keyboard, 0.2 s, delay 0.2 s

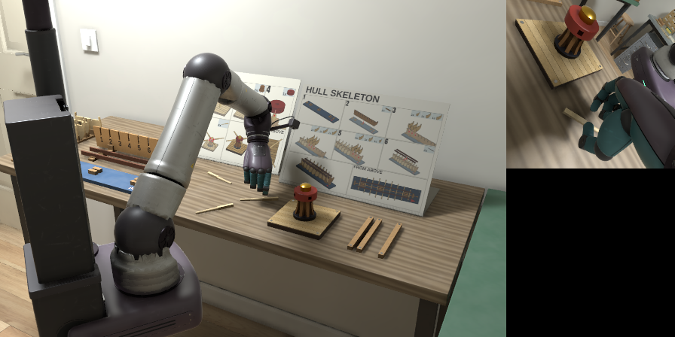R 26 615 1254, 0 100 -1, 2 -1 -100, 9, tips 17 29 107, 18 63 108, 6 44 74, -10 41 66, -21 39 60. Base. Camera 1439, 0 40 92, 100 1 0

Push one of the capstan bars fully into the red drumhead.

> f7 x1
